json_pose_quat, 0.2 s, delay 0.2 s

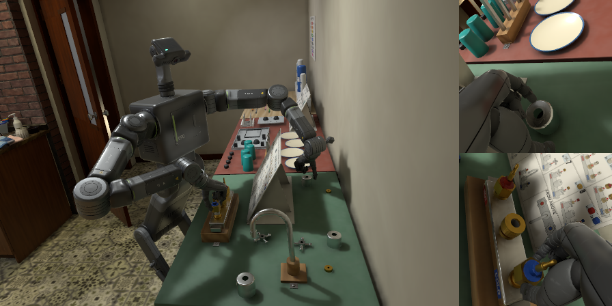R 272 -119 127, -1 0 -100, 22 98 0, 17, tips 15 24 124, 16 69 125, 6 45 63, -10 43 56, -22 42 51. L 442 384 63, 9 17 -98, 88 -47 0, 40, tips 15 -9 124, 15 -85 125, 6 -44 74, -10 -40 66, -21 -39 60. Base. Camera 978 -911 747, -57 74 -36, 81 57 -11
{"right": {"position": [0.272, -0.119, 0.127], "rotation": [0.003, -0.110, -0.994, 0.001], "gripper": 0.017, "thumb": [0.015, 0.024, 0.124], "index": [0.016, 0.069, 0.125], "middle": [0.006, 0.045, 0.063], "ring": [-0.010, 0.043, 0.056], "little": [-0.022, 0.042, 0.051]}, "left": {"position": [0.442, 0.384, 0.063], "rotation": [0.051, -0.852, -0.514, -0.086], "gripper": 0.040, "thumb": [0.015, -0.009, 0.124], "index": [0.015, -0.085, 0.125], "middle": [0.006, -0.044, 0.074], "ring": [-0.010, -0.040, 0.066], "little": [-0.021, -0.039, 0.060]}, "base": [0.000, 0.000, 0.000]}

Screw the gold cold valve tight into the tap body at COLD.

{"right": {"position": [0.273, -0.121, 0.127], "gripper": 0.003, "thumb": [0.016, 0.043, 0.120], "index": [0.018, 0.051, 0.120], "ring": [-0.010, 0.044, 0.056], "little": [-0.021, 0.041, 0.052]}, "left": {"position": [0.441, 0.383, 0.064], "middle": [0.006, -0.043, 0.073]}}
